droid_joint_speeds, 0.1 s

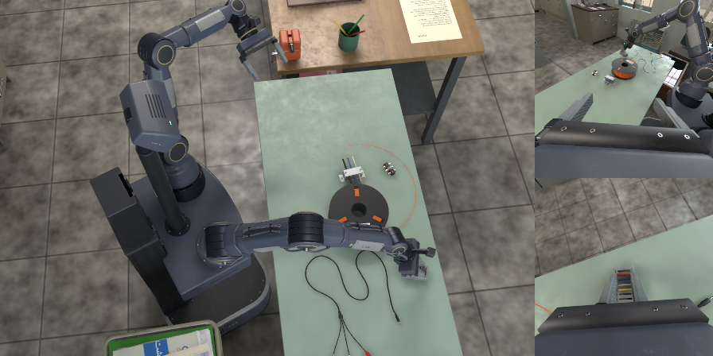R joints 24 37 -8 75 -33 29 30, 580 -555 852, 40 -34 -85, -64 -77 1, 24. L joints 16 15 0 80 42 91 81, 470 209 1119, 10 -88 -47, -99 -14 5, 110. Torso joints 432. Base. Camera -108 -862 2687, 21 41 -89, 87 -50 -3

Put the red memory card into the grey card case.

[0.19, 0.29, 0.31, -0.80, 0.38, 1.11, -0.50, 0.80, 0.00, 0.00, 0.00, 0.00, 0.00, 0.00, 0.00, 0.00, 0.000, 0.000, 0.000, 0.00]
